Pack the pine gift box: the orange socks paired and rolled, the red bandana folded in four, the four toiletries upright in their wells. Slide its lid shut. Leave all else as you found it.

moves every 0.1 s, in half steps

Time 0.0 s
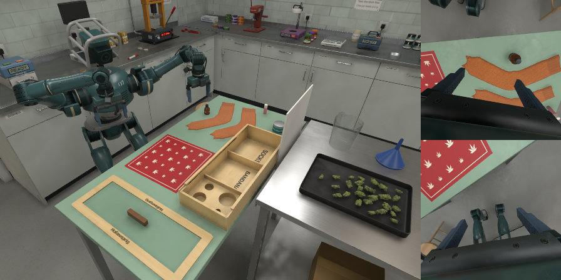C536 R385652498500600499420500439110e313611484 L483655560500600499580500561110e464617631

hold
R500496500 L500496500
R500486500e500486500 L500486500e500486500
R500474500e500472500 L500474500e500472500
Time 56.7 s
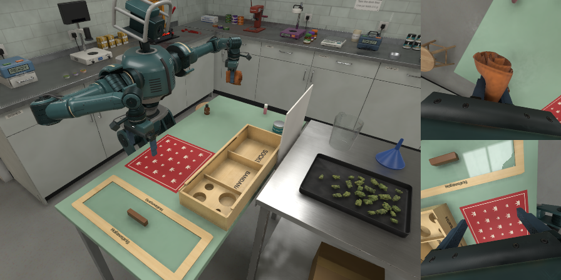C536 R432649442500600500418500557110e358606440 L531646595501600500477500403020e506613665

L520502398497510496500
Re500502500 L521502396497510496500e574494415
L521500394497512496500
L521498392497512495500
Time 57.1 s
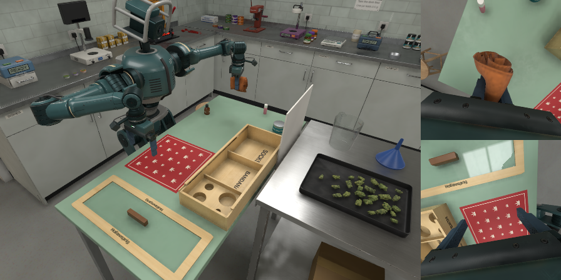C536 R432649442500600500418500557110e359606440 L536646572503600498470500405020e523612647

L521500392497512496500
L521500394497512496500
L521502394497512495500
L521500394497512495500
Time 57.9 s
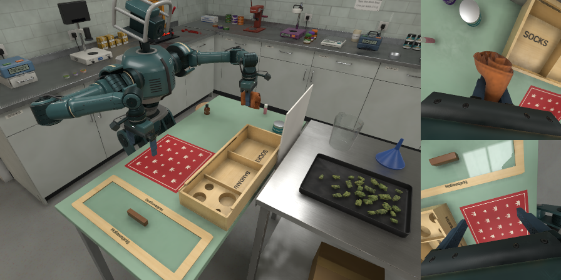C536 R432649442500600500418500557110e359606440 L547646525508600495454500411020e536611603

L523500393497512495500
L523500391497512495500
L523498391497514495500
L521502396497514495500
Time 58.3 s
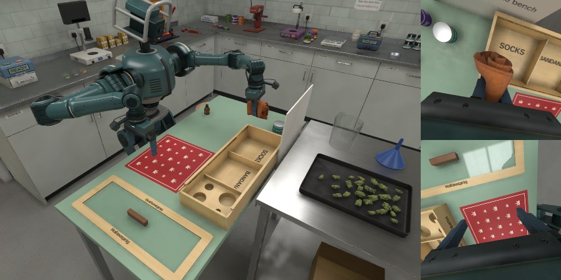C536 R432649442500600500418500557110e359606440 L552646502510599494447500415020e532609580

L520520408497510495500
L517544425497508496500
L513564456498506498500
L507576482498504498500
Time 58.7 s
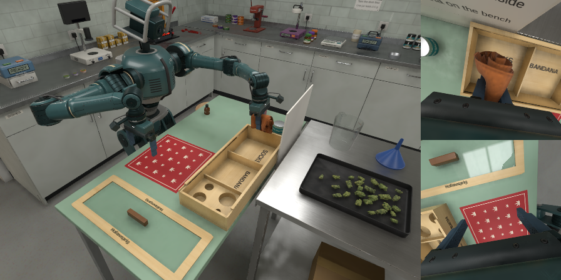C536 R432649442500600500418500557110e359606440 L555656488512599492444500417020e525611563

L501580494
L494574493496502501500
L489564484495502503500
L483554475493502506500
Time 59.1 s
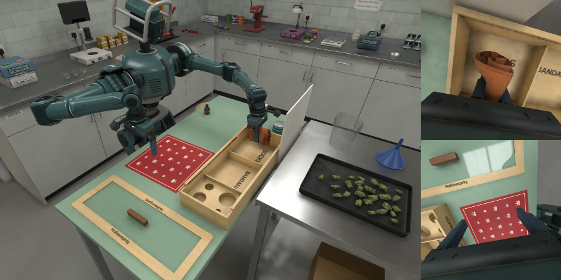C536 R432649442500600500418500557110e359606440 L553672485510599489443497418020e525619563

L476548470493502506500
L475544468491502506500
L480540471486500509500
L483538477479500515500
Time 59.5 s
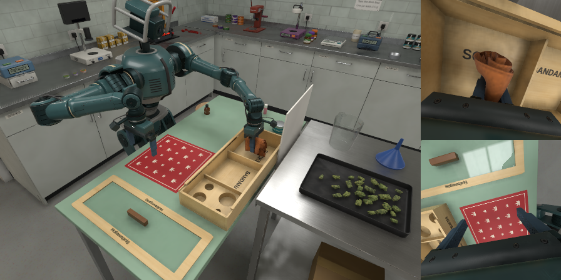C536 R432649442500600500418500557110e358606440 L548681479505598481444487418020e523625561

L489528486475502517500
L495518495477502517500
L498508498486500511500
hold
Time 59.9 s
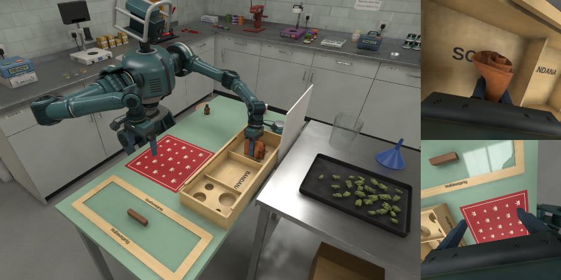C536 R432649442500600500418500557110e359606440 L547685478496595468446471421020e525631566

L500500498498502500500
L500500500498502500500
hold
hold
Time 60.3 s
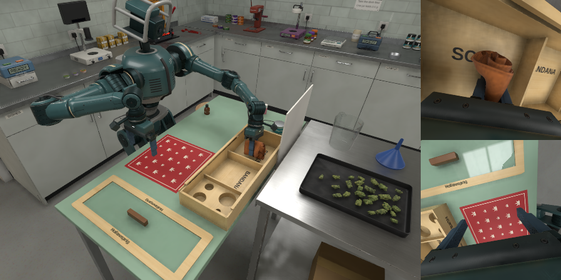C536 R432649442500600500418500557110e359606440 L547685478496594468445471422020e525631566

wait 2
L502500500498500502540
L505500503495500505540
L508500509493500506540
L511498512495500503540
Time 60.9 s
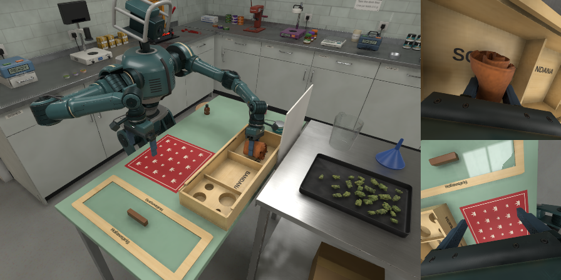C536 R432649442500600500418500557110e358606440 L548684478493593465446467423046e526632568

L511500514498500500540
L511500516504500497540
L511498516511500494540
L511492512514500491537
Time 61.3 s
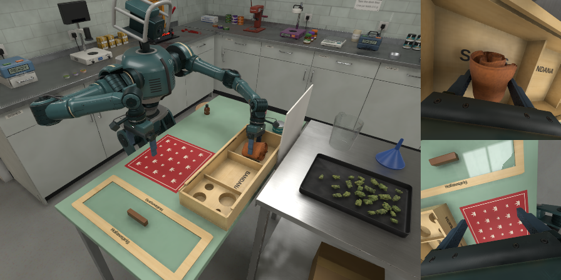C536 R432649442500600500418500557110e358606440 L550683481495594467445470422082e527631570

R502500502 L505482505516500489500
R514502509 L500468500516500489500
R528504519 L500454500516500489500
R552508532e546456486 L502444500514500489500
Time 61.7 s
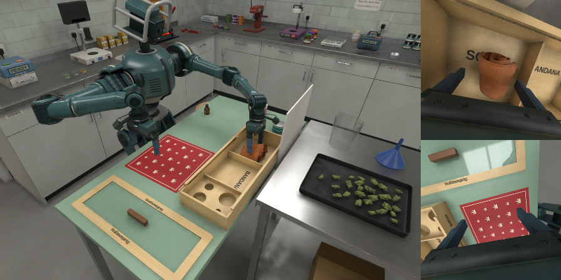C536 R435649444500600500418500557110e361604439 L550677482503598478444484419110e525625565

R570510545e570444484 L502438500511500492500
R585512554e593438485 L500442500
R594514560500498500500 L499450506504504499500
R597516564 L494454530504524499500
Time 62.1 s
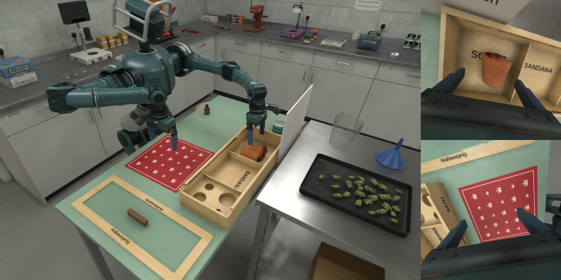C536 R452652455499600499417500556110e381591436 L550664482506598484442490419110e525617562

R599516563 L487460558506548499500
R599514563e619470514 L484476589508574500500
R597514564502498498500e617476525 L478494613511592502500
R599514563e614486530 L477504627512598500500
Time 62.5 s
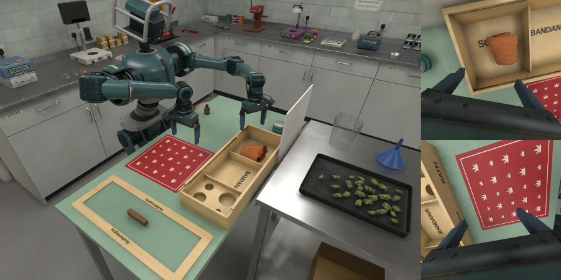C536 R473655469499600499417500556110e407584440 L547658500500599488410495457110e532616579

R599514563e614496536 L478504629512596498500
R597514564e609502543 L478504629510592498500
R594518560500498500500 L478508629509588496500
R582528552 L479520617507576496500
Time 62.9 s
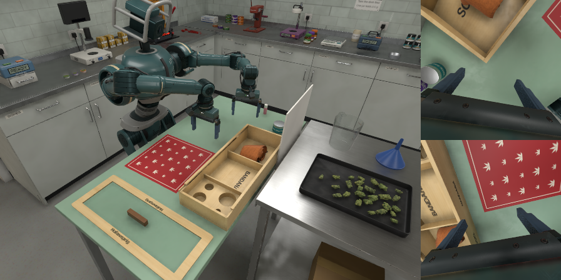C536 R494658483499600499416499555110e431584449 L541659527498600496403499524110e536617603

R566538542 L483532597507560496500
R544538526 L489536564506540499500
R525530513 L493532536502522500500
R511516506 L497520515
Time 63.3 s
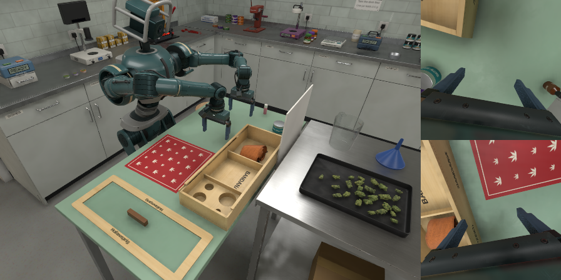C536 R504666490499600499416499555110e442590455 L538666542500600500416500554110e535620617

L499508504
hold
hold
hold
hold
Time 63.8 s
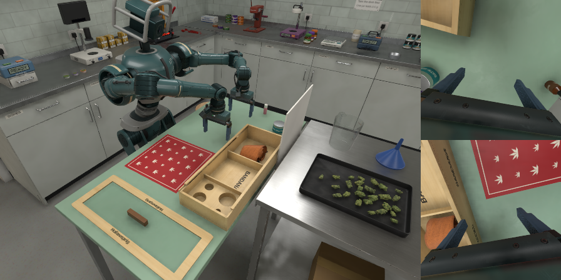C536 R505666490499600499416500555110e443590456 L538667543500600500416500554110e534620617

R498500500
hold
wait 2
B499499500
B498496500
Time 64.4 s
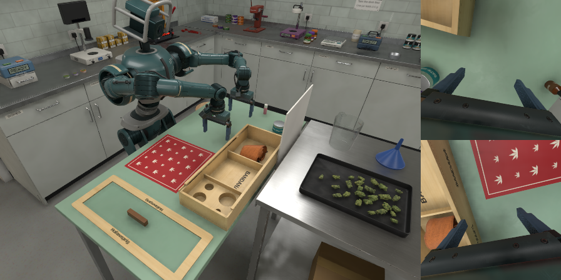C536 R504666490499600499416500555110e442590456 L538667543500600500416500554110e534620617

B496492500
R498500498 B495488500
B493484500
B492480500
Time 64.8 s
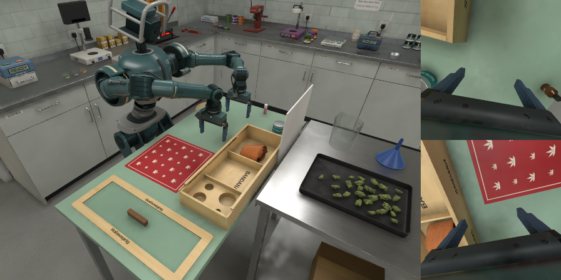C536 R500666487499600499416500555110e438590453 L534667540500600500416500554110e530620615

B490476500
B489473501
B487470501
B486468500
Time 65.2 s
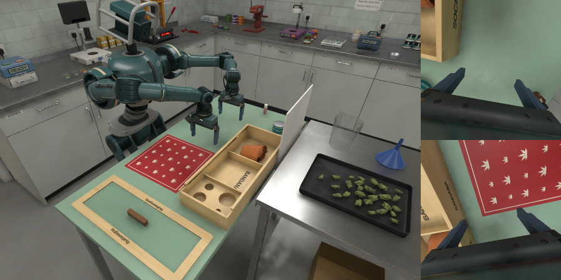C536 R489666481499600499416500554110e427590446 L523667533500600500416500554110e519620608

B486466500
B486464500
L500500500 B485463501
B484463501
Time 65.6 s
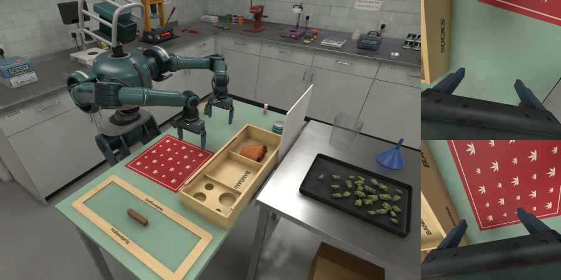C536 R475666472499600499416500554110e413590437 L509667524500600500416500554110e505620599

B484462501
B484462500
B484463500
B485464500
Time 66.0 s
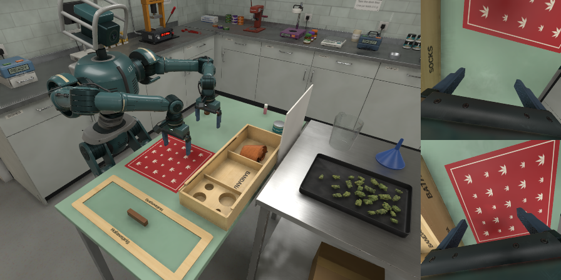C536 R460666462499600499416500554110e398590428 L494667515500600500416500554110e489620590

B486466501
B487468501
B487471500
B488473500
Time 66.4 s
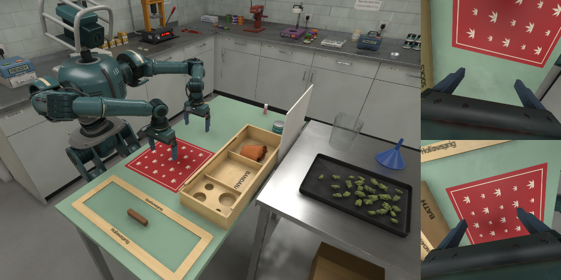C536 R447666454499600499416500554110e385590420 L481667507500600500416500554110e476620582

B490476500
B492480500
B493484500
B495487500
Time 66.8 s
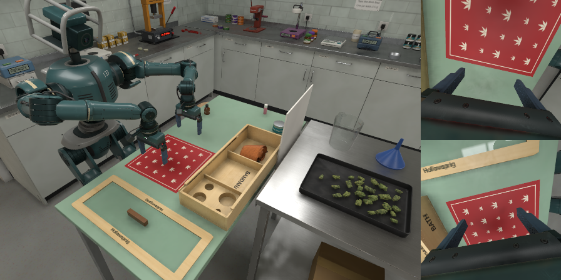C536 R438666449499600499416500554110e377590414 L472667502500600500416500554110e468620577

B497491500
hold
hold
hold
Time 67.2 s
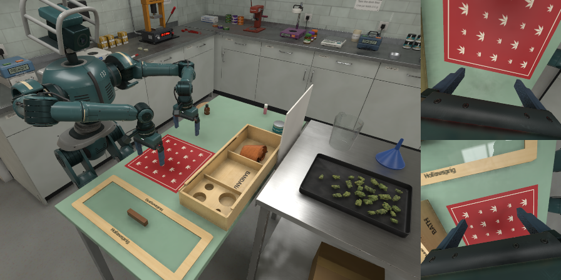C536 R436666448499600499416500554110e375590413 L470667501500600500416500554110e466620575

hold
hold
R500500500500500500460 L500500500500500500460
R500500500500500500460 L500500500500500500460
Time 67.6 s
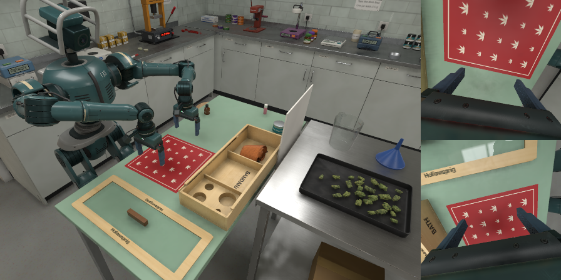C536 R437666448499600499416500554108e375590413 L470667501500600500416500554110e466620575

R500500500500500500460 L500500500500500500460
R500500500500500500460
R500500500500500500460
R500500500500500500460 L500500500500500500460
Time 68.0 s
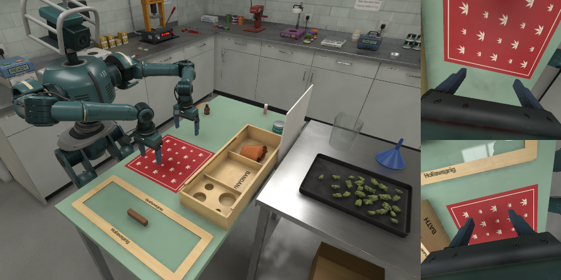C536 R437666448499600499416500554072e375590413 L470667501500600500416500554099e466620575

L500500500500500500460
L500500500500500500460
L500500500500500500460
L500500500500500500468
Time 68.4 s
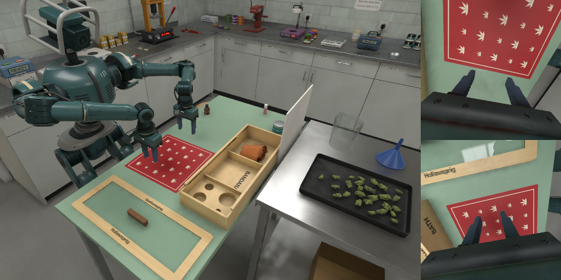C536 R436666448499600499416500554041e375590413 L470667501500600500416500554063e466620575

hold
hold
hold
hold
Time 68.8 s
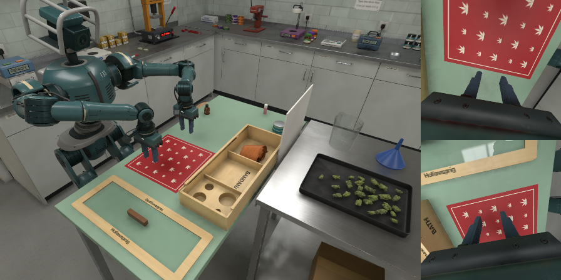C536 R436666448499600499416500554041e375590413 L470667501500600500416500554040e466620575

R500504500 L500504500
R498518500 L500518498
R496538499 L498538498
R495564497 L495560497
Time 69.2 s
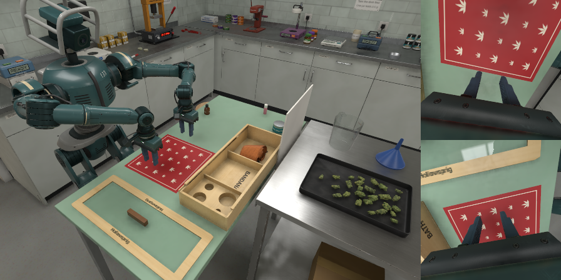C536 R436672447499600499416500554041e375592413 L470673500500600500416500554040e466622575

R493578495 L495574495
R493574497502500498500 L497572495
R496564499 L497562496
R498548500 L498548500
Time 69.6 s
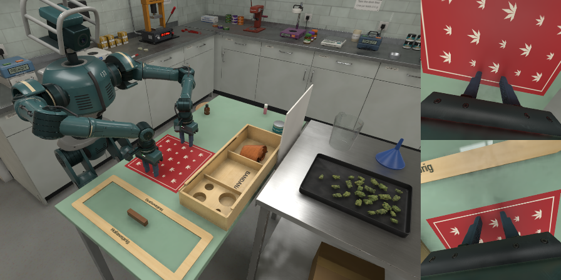C536 R435688447500600500416500554041e377600411 L469688499500600500416500554040e465628574

R500534500 L500534500
R500518500 L500516500
hold
R500518500
hold
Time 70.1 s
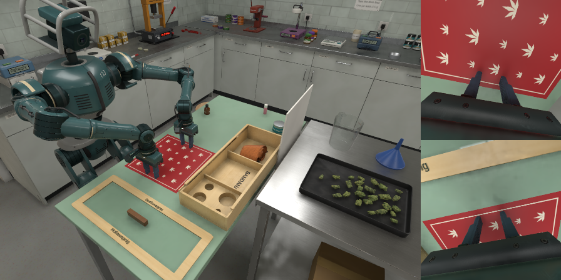C536 R435689447500600500416500554041e378602412 L469689499500600499416501554040e465629574

R500516500500500502490 L500516502502500502490
R500512500500500500490 L500512502502500502490
R500508500500500500490 L500508502500500500490
R500508498500500502490 L498506502500500500490
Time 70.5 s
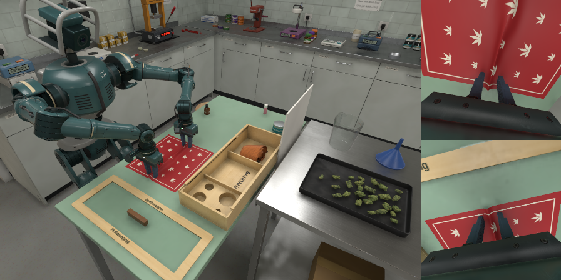C536 R435689447500600499416500554025e378602412 L469689499501600499416501554024e465629574

R500506498500500500490 L500506502502500502490
R498506500500500500490 L500506500502500502490
R498506500500500502490 L500506502500500500491
R500504498500500502494 L500504502500500500495
